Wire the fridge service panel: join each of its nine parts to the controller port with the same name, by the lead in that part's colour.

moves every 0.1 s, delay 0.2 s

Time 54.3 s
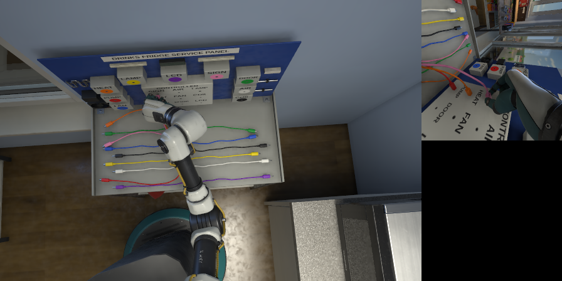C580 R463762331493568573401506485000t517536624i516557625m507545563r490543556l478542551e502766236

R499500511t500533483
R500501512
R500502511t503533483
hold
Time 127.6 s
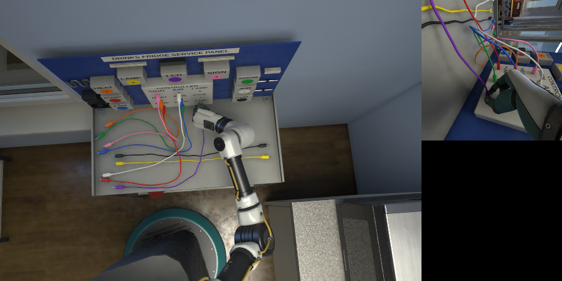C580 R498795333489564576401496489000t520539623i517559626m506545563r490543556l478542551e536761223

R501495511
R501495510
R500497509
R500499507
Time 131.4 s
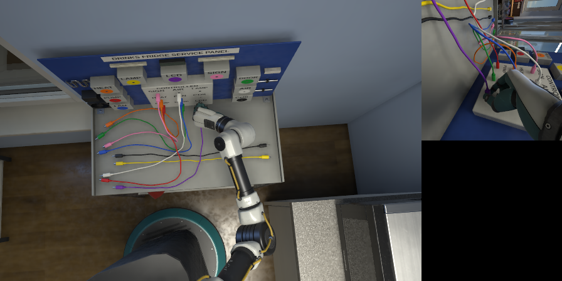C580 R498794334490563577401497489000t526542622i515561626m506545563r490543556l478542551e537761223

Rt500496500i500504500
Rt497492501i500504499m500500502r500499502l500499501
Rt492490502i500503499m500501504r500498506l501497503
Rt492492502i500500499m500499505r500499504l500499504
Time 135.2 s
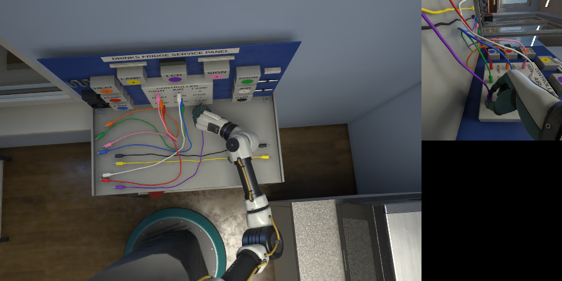C580 R497796332477559577404472494004t515533624i516560626m507544574r490540566l478540559e542759220

Rt502520492i503479490m500500497r500501498l501500498
Rt504532484i506468482r500500497
Rt505536482i507467480m500500497l501500497
Ri507466480m500500497r500500497
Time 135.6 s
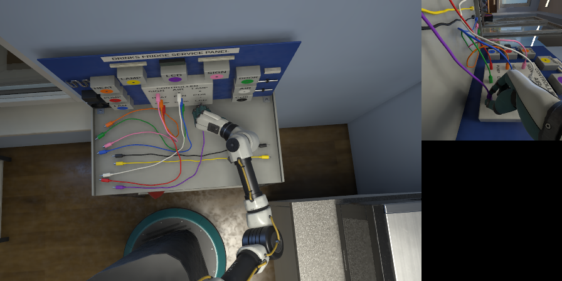C580 R497796332477559577404472494002t515533624i516557626m507544574r490540566l478540559e542759220

Rm500500497r500500497l501500498
Rm500500497r500500497l500500498
R499498499m500500497r500500497l500500498
Rt505536481i507465479m500500497l500500498
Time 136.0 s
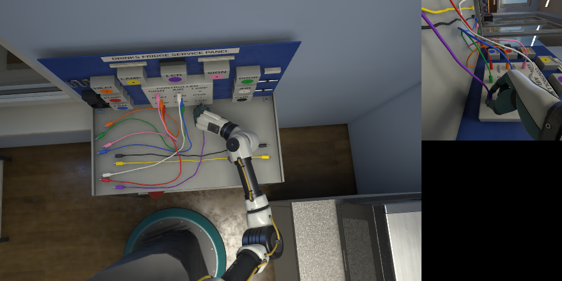C580 R497796332477559577404472494000t515535624i517556625m507544570r490540562l479540556e542759220

R500497500m500500497r500501497l500501498
R500497501t506537480i507464478m500500497l500501498
R500497503
R500498505m500501498r499501499l500501498
hold
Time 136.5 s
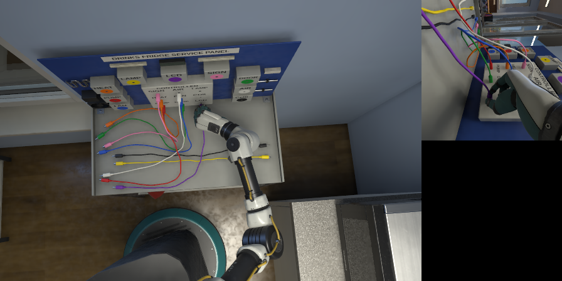C580 R497796332477559577404472494000t515535624i516556625m507544566r491540558l479540553e542759221

hold
R500497506t505536481m500500499r500502499
R500497507
R500497508
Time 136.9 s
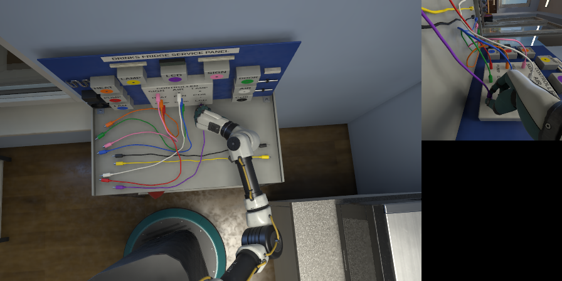C580 R497796332477560577404471494000t515536623i517556625m507545563r490541557l478541551e542759221

R500497510
R500497511
R500498512
R500499512
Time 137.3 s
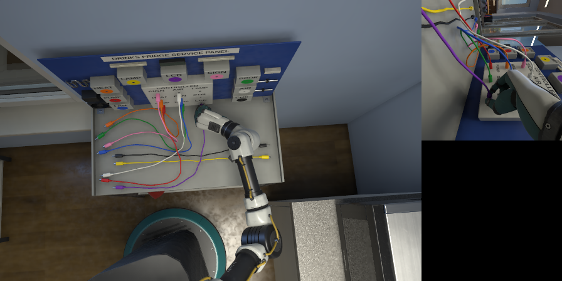C580 R497796333477560577404471493000t516536624i517556625m507545563r490543556l478541551e541759222

hold
R500499511
hold
R500498509
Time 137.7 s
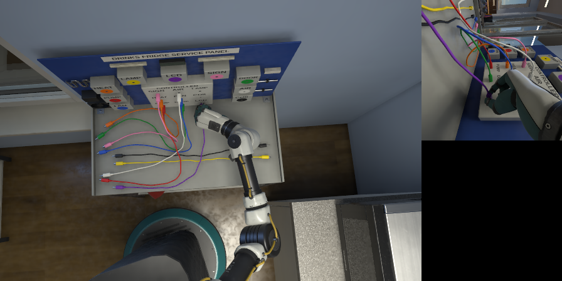C580 R497796333476560576404471493000t517536624i517557625m507545563r490543556l478541551e540759223

R500497508
hold
hold
R501497509
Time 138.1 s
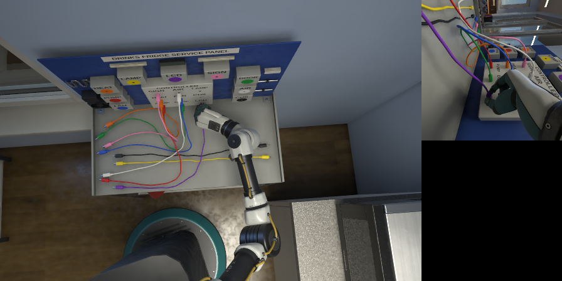C580 R497796334476560577404471493000t517536624i517557625m507545563r490543556l478541551e540759223

R501496510
R501496511
R501497511
R501496511
R502495511
hold
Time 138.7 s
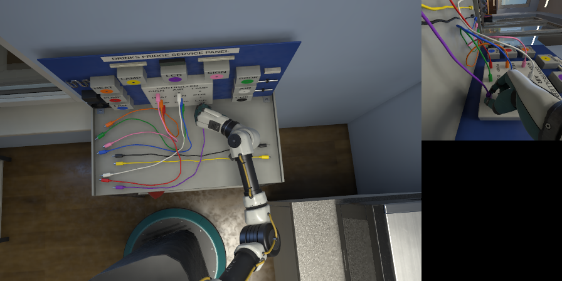C580 R497796334476560576404471493000t518536623i517557625m507545563r490543556l478541551e540759223

R502495510
R501496509
R501497508
R500498508
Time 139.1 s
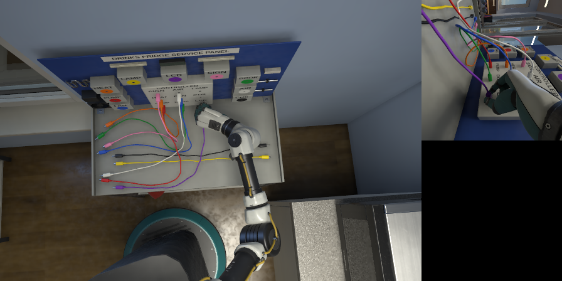C580 R498795334476560576405471493000t519536623i517557625m507545563r490543556l478541551e540759224

hold
hold
hold
R500497504
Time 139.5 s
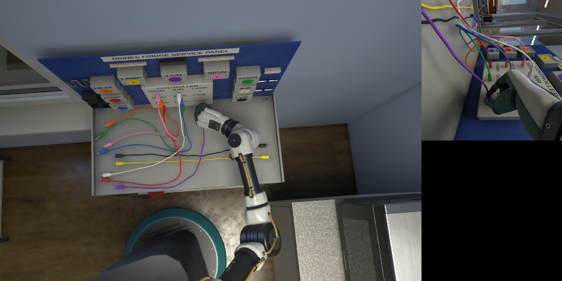C580 R498795334476560577405471493000t520536623i517557625m507545563r490543556l478541551e540759223

R499497500
R499497498
R500498495
hold
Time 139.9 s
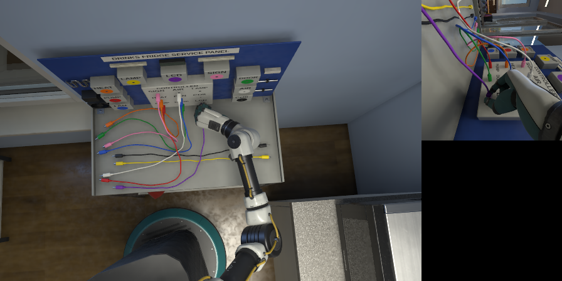C580 R497795334477560577404471493000t519536623i517557625m507545563r490543556l478541551e541759222

R499497497
hold
hold
hold
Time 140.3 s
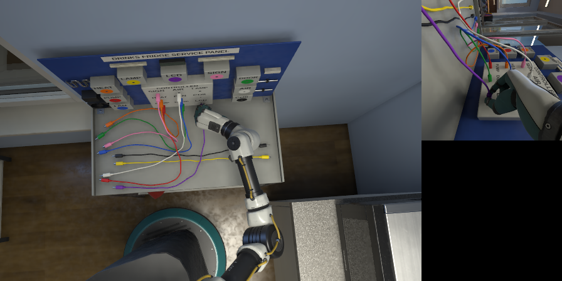C580 R498795333477559577404472494000t518536623i516557625m507545563r490543556l478541551e542759221

R500498500t504539478i508460474
R501498502t505539477i509459473
R501498506
R502497509t504539477i509458472
R502497512
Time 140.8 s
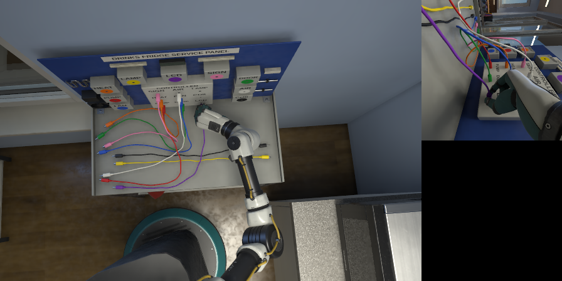C580 R498795333477559577404472494000t518536623i516557625m507545563r490543556l478541551e542759221

R502499514t502536479i510456471
R501500514t500534480i510455470
R500501512t499535480i510455472
R500502511
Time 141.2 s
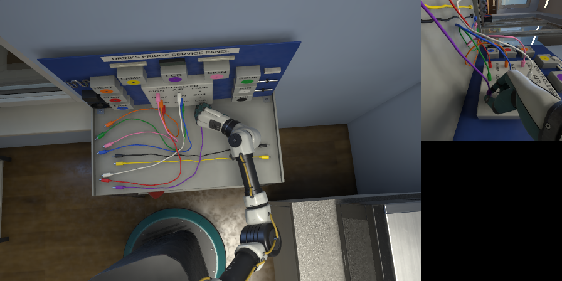C580 R498795334476560577404471493000t522541622i516560626m507545563r490543556l478541551e540759224

R500503510
R499501509
R499500508
R499499508
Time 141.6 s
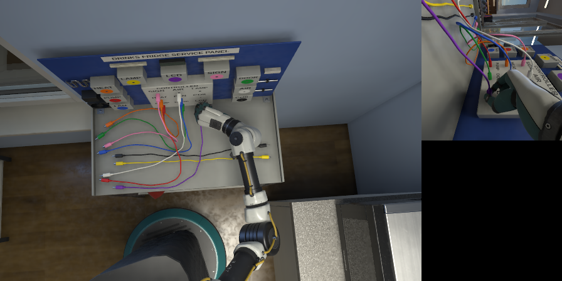C580 R498795335476559577404471492000t524543621i515563626m507545563r490543556l478541551e540759225

hold
hold
R501501509
R502502510
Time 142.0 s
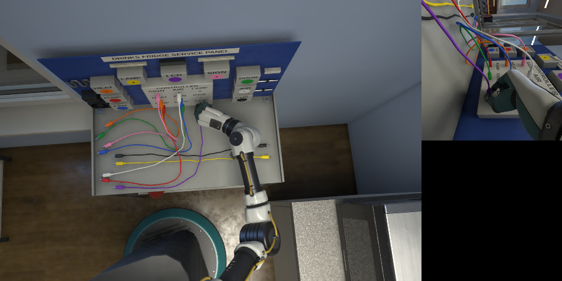C580 R498795335476559577404471492000t524543621i515562626m507545563r490543556l478541551e540759225

R502502512
R501502513
R501501512
R502499511
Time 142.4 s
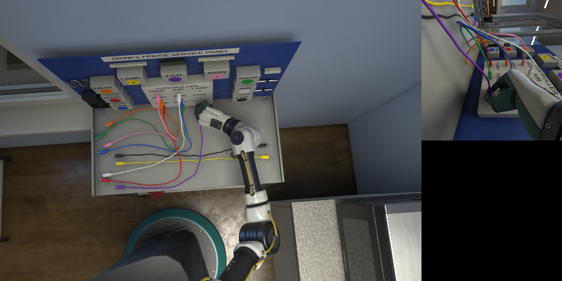C580 R499795336476559577405471492000t524545621i515564626m507545563r490543556l478541551e540758225

R502498511
R502497511
R501498510501503499500
R501499509
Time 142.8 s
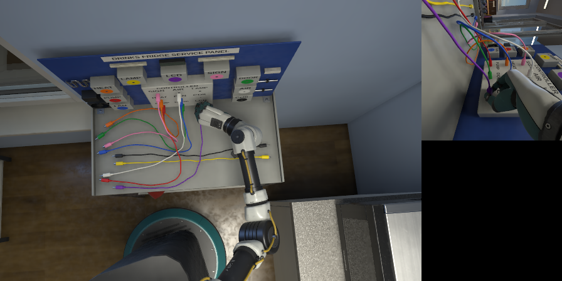C580 R499795336475560576405471492000t524545621i515564626m507545563r490543556l478541551e539758226

R501500509
hold
hold
R499500505
R498500500
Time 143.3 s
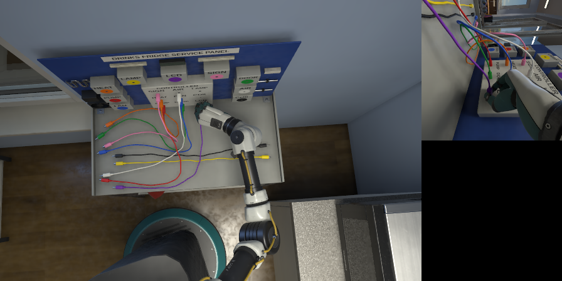C580 R499795336476559577404471492000t524545621i515565626m507545563r490543556l478541551e540758225

R498500497
R499500496
R499500496
hold
